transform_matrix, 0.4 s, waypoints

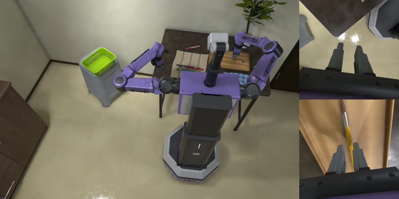R 586 -259 795, 0 0 -100, -99 10 0, 21. L 332 331 881, 0 0 -100, -82 -57 0, 27. Base. Camera -776 202 2186, 54 10 -84, 12 -99 -4
right matrix: -0.101 -0.995 0.003 0.586 -0.995 0.101 -0.002 -0.259 0.002 -0.003 -1.000 0.795; gripper: 0.021
left matrix: 0.574 -0.819 0.000 0.332 -0.819 -0.574 -0.001 0.331 0.001 0.000 -1.000 0.881; gripper: 0.027
base: 0.000 0.000 0.000

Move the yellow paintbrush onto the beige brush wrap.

right matrix: -0.101 -0.995 0.004 0.586 -0.995 0.101 -0.002 -0.259 0.002 -0.004 -1.000 0.769
left matrix: 0.573 -0.819 -0.005 0.331 -0.819 -0.573 -0.002 0.331 -0.001 0.005 -1.000 0.881; gripper: 0.028
base: 0.000 0.000 0.001
